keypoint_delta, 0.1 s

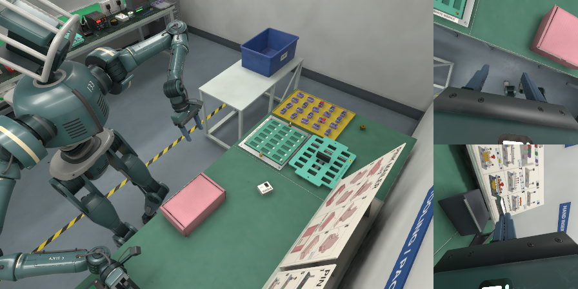R -230 793 147, 79 1 -62, 1 -100 0, 0. L -139 788 783, 28 94 -19, -57 0 -82, 70. Base. Camera 1755, -4 74 67, 100 6 0

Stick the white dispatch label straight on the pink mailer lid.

R504494534499500499499500499 L507495468516501531478501472
